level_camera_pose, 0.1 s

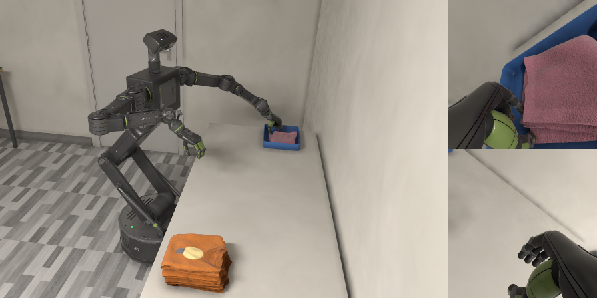R -104 872 1572, 10 100 -2, 97 -10 -23, 44, tips 15 17 124, 21 76 125, 4 77 125, -12 77 121, -28 79 109. L 359 1022 2168, 1 99 14, -96 5 -29, 21, tips 15 -22 124, 15 -72 126, 6 -43 74, -10 -40 66, -22 -39 60. Base. Camera 1827, 2 47 88, 100 -4 0
R474718643510600498597490477044t500500500i500500500m500500500r500500500l500500500 L590756792501599514404505471021t500500500i500500500m500500500r500500500l500500500 B500500500

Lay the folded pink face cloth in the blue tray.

Ri500499500m500499500 Lm500500499r500500499l500500499
